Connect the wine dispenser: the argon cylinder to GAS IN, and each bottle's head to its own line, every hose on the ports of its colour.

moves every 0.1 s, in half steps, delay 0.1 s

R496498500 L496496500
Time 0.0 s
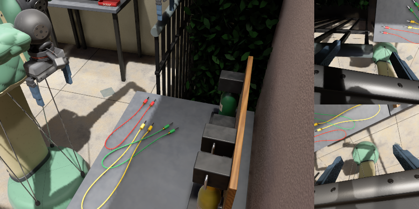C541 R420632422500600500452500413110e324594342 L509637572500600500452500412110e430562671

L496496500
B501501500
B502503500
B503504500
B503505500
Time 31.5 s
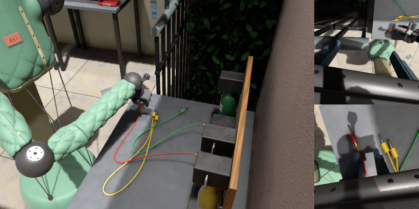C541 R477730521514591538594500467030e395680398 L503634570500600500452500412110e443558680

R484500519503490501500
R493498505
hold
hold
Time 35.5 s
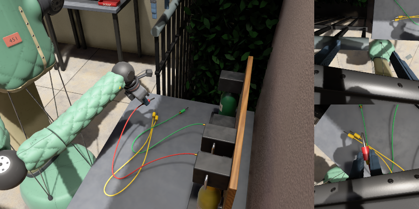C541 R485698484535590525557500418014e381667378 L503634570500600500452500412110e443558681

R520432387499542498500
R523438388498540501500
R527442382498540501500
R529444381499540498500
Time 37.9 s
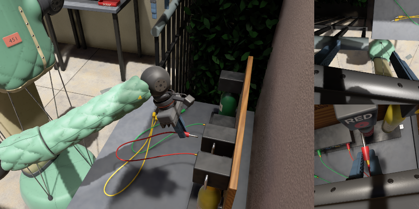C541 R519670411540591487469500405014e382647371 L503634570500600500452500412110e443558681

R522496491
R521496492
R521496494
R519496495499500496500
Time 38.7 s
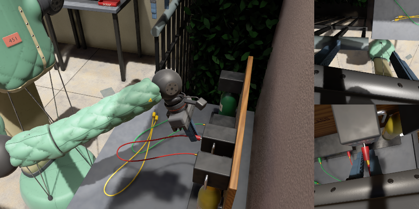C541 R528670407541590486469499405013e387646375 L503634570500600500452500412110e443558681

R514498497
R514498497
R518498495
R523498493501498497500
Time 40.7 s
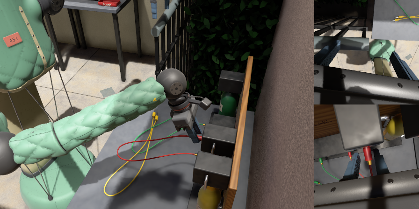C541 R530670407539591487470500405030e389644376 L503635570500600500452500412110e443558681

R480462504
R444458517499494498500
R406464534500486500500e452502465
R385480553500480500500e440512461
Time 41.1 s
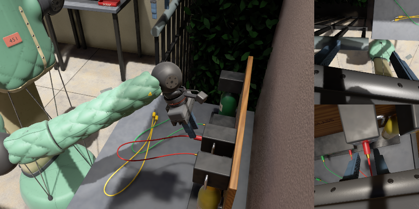C541 R525664409540591487471499404030e386643373 L503635570500600500452500412110e443558681

R390498571500476500500e450518472
R433522599501472502500e489526500
R479538622501470502500e530530527
R511548635501470502500e553534544
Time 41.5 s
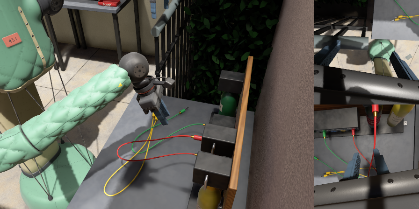C541 R504663424542590494488499401030e376646367 L502634570500600500452500412110e443559681

R525548632503472501500e564536555
R529548630502472499500e569534561
R525546625500472500500e565530563
R522552622500472500500e561532564
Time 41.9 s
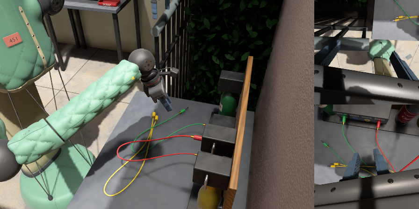C541 R509674453542591504510500400030e387652377 L503635570500600500452500412110e443558681

R522560622502470499500e558536567
R523568615501470497500
R525574613499472498500
R523582603500472500500
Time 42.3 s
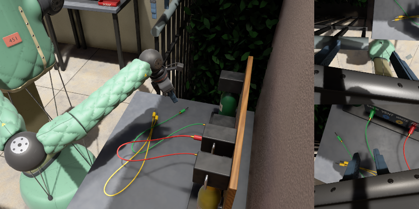C541 R515688479540591513531500405030e399659390 L503634570500600500452500412110e443558681

R519588598502472499500
R517596592502472499500e534544571
R516600584500472500500
R514602574499474498500
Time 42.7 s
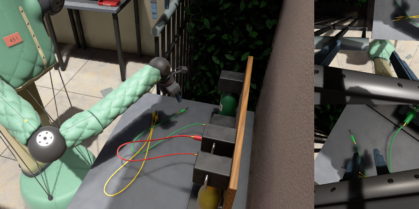C541 R520708502536591521551500414030e407668405 L503635570500600500452500412110e443558680

R511600567501476497500
R505576547502480499500
R504544526502488499500
R500520511
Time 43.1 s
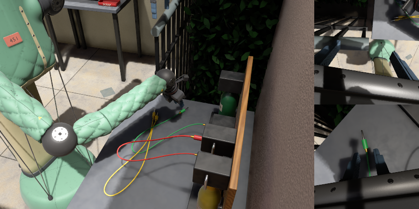C541 R523729516532591528566500425030e411678417 L503634570500600500452500412110e443558680

hold
hold
hold
R501516502
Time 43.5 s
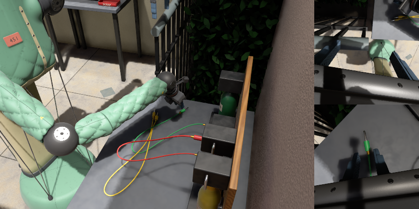C541 R524732518531591529567500426030e411679418 L503634570500600500452500412110e443558680

R503536503e508512525
R507552508500502500500e509516533
R513552512
R508542510
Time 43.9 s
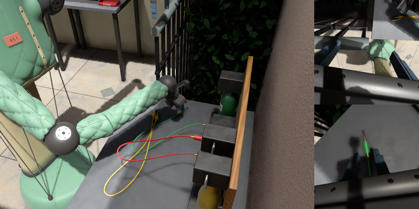C541 R525739519531591528567500426030e411681421 L503634570500600500452500412110e443558680

R505520507
R501504502
hold
R497496499500500500470
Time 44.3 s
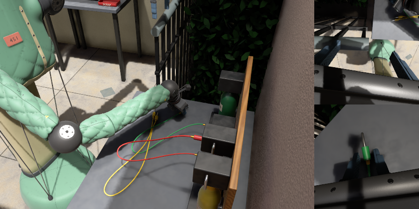C541 R527746520531591528566500425030e411684425 L503634570500600500452500412110e443558680

hold
hold
hold
hold
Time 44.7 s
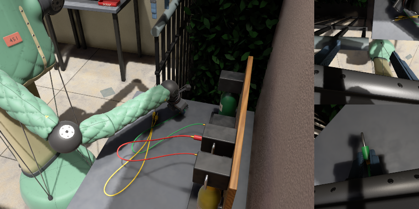C541 R527746520531591528566500425014e412684425 L503634570500600500452500412110e443558680

hold
R487480501499496498500
R471462503499492498500
R439444509500480500500
R406436517500468500500
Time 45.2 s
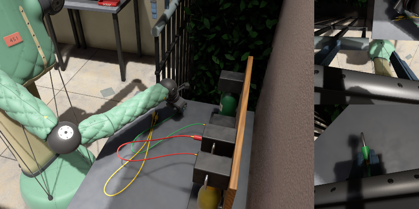C541 R524742521531591529568499427014e411683423 L503634570500600500452500412110e443558680

R379452521501458502500e477490451
R366480524501454502500e472498455
R366502524501454502500e468508463
R374516523501456502500e470514473
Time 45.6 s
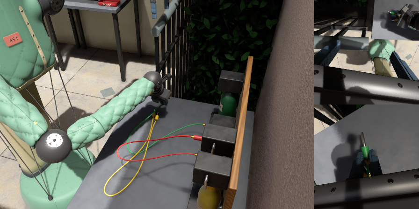C541 R501733525522591536586499449014e405681410 L502634570500600500452500412110e443558680

R401538517501466502500
R433554511501478502500
R462550506501488502500
R484532502500496500500
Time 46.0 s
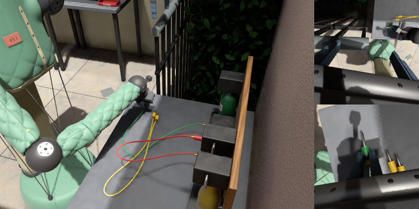C541 R480741529512591541596500472014e398685405 L503634570500600500452500412110e443558680

R491514499
R496502500
hold
hold
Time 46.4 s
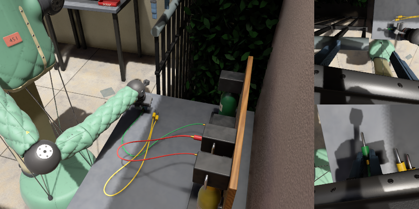C541 R478746529511591541597500474014e396687406 L503634570500600500452500412110e443558680

R497496499500500500511
hold
hold
hold
hold
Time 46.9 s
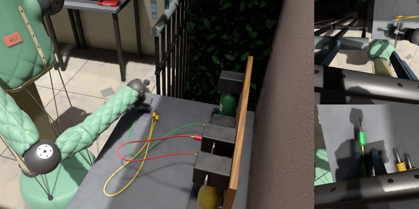C541 R478746529511591541597500474025e396687406 L503634570500600500452500412110e443558680

R497494499
R497490499
R501474497
R507458491500498500500
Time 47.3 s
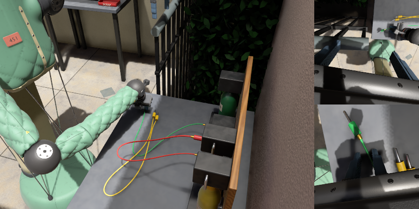C541 R478745529511591541597500474025e396687405 L503634570500600500452500412110e443558680

R530450467500492500500
R551456444500484500500
R549472444500484500500
R534492461500490500500e513482501
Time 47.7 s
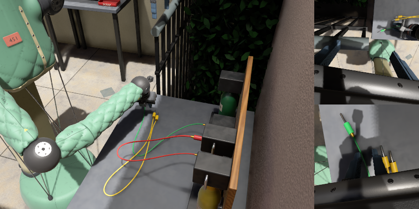C541 R485736522508591541598500480025e399681403 L503634570500600500452500412110e443558680

R516498481
R504496494499498498500
hold
hold
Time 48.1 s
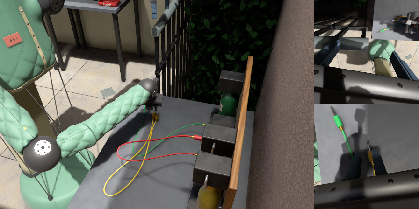C541 R490735517506591542599500485025e400678402 L503634570500600500452500412110e443558680

R497506510
R499516520500498500500
R500526528500496500500
R502534532500496500500
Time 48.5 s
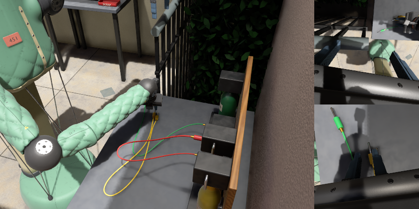C541 R490737519506591542599500486025e401679404 L503634570500600500452500412110e443558680

R499532524
R498526507
R500514494
R501504491
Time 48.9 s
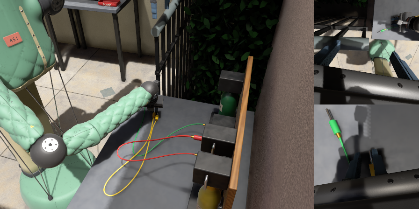C541 R490745524505591542599500488025e402683408 L503635570500600500452500412110e443558680

R502500489
R502498489
R499498481
R496496474
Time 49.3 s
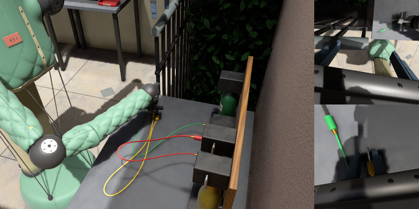C541 R491746522505591542599500488025e401683408 L503634570500600500452500412110e443558680

R495496470
R494496472
R493498477
R495498481
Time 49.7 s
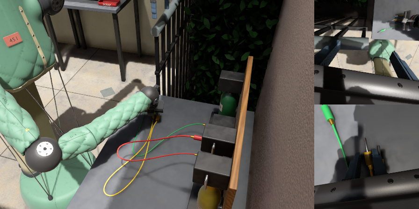C541 R490745516505591542599500488025e398682404 L503634570500600500452500412110e443558680

R496500489
hold
hold
R498498501500500500476
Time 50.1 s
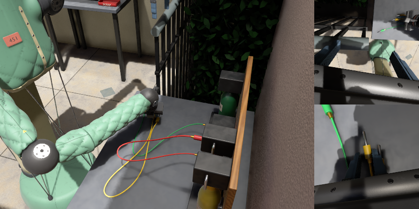C541 R490746514505591542599500488025e397682402 L503634570500600500452500412110e443558680

R500498500
hold
hold
hold
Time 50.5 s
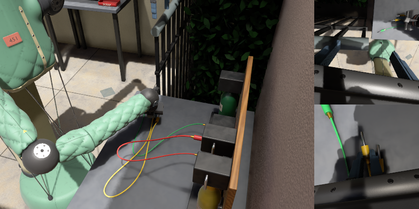C541 R490746514505591542599500488014e397682403 L503634570500600500452500412110e443558680

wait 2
R499480496500504500500e508488499
R496456491500510500500
R496420478500520500500
R496396461500530500500
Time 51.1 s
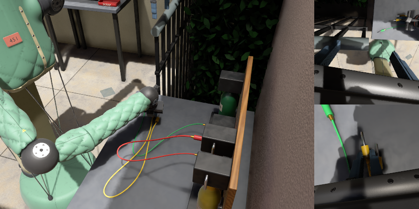C541 R490741513507591541599500484014e397680401 L503634570500600500452500412110e443558680

R494384436500536500500
R494390419500538500500
R495396410502540499500e467452442
R496400407500540500500
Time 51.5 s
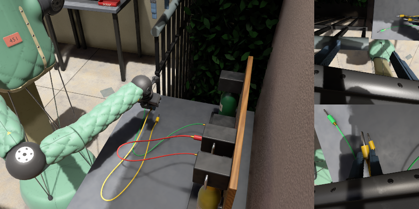C541 R490719500517591538591500459014e391671388 L503634570500600500452500412110e443558680

R495398403500540500500
R493400404500542500500
R494400402500542500500
R495402399500542500500
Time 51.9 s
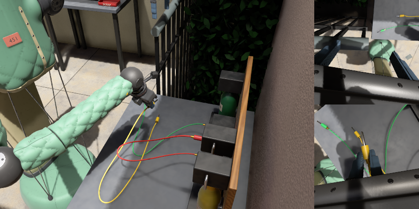C541 R489697479529591531575500433014e382660375 L503634570500600500452500412110e443558681

R497412392500542500500e463450461
R496424386500542500500e462452463
R498432374500544500500
R499448371500544500500
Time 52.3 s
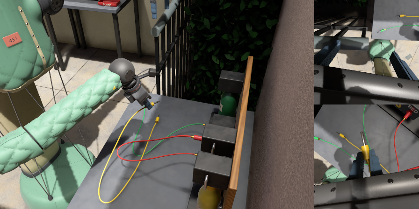C541 R489678456537590521550500413014e372649365 L503634570500600500452500412110e443558681

R502462368500542500500
R504472361498542501500
R505482359498542501500e462480478
R507490362500542500500
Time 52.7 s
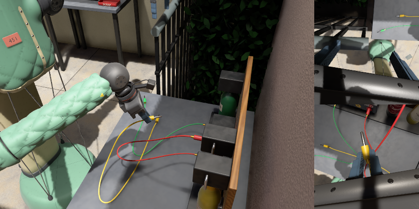C541 R490669426541591508519500402014e360644358 L503634570500600500452500412110e443558681

R515492361500542500500
R525494370500542500500
R545496401497536499500
R562496429497532499500e555492521
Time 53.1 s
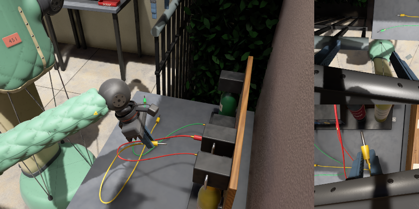C541 R493668397541591496488501401014e354641355 L503634570500600500452500412110e443559681

R562498461498522501500
R548498479499514498500
R523498493499506498500
hold
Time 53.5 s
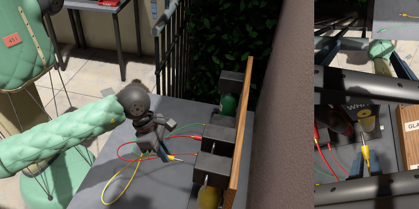C541 R506669386540591487470500405014e363640359 L503635570500600500452500412110e443559681

hold
hold
R499498503500500500500
hold
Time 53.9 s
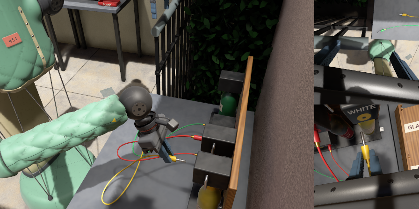C541 R506668386540591487469500405014e364640359 L502634570500600500452500412110e443559681

R502500495
R505504485
R510506481
R514506482501502502500
